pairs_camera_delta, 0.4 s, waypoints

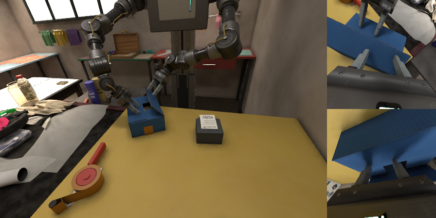R -146 -3 845, 63 60 49, -14 -53 84, 60. L -69 -106 913, -59 80 11, -47 -45 76, 70. Base. Camera 1366, -8 -84 -54

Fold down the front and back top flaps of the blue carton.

R: position x=+1 y=+3 z=+3 rotation rx=+0.2 ry=+0.0 rz=-0.1 | L: position x=-11 y=+10 z=+4 rotation rx=-0.2 ry=+0.1 rz=-0.3 grip=+1 | base forward=+0 left=+0 turn_left=+0.0
